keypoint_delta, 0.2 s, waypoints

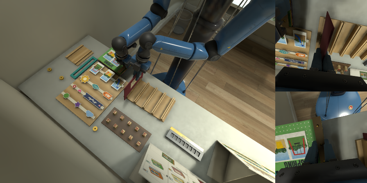R -17 743 573, 15 97 19, 79 0 -61, 21. L 45 662 429, -15 96 -23, 83 0 -55, 7. Base. Camera 788, 7 89 46, 100 -8 0

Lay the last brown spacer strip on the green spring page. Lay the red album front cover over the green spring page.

R500504500516501487484501513 L500500500495500503506500496 B500500500
